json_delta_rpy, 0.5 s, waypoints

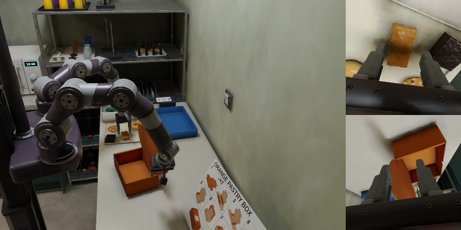R 435 -237 1002, 0 50 -87, -99 15 8, 44. L 444 384 856, -1 0 -100, -100 8 1, 61. Base. Camera 98 -1112 1803, 37 80 -48, 91 -41 2

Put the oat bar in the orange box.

{"right": {"position": {"x": 0.0, "y": 0.3, "z": 0.0}, "rotation": {"roll": 0.0, "pitch": 0.1, "yaw": 0.0}}, "left": {"position": {"x": 5.7, "y": 1.4, "z": -33.4}, "rotation": {"roll": 0.2, "pitch": -0.1, "yaw": -0.7}, "grip": 0.58}}
